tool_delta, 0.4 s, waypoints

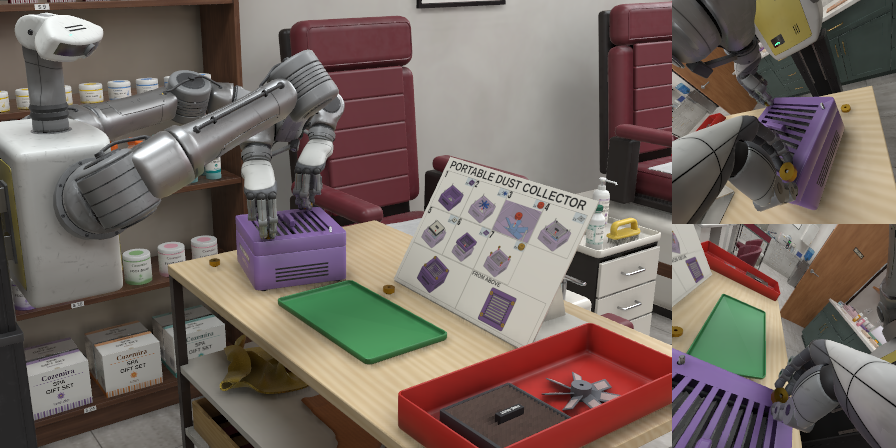R -152 534 1617, 1 100 0, 10 0 -99, 18, tips 16 34 134, 25 68 135, 6 68 135, -11 45 61. L -73 535 1833, -1 100 2, 28 -2 96, 27, tips 15 -29 134, 26 -72 135, 7 -72 135, -10 -43 70. Base. Camera 669, 0 31 95, 100 1 0

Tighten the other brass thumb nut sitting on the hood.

R499500499500499557485t500503499i500499499m500498499r500501499 L502498499503499442480t501493500i500502500m500506500r500500501 B500500500
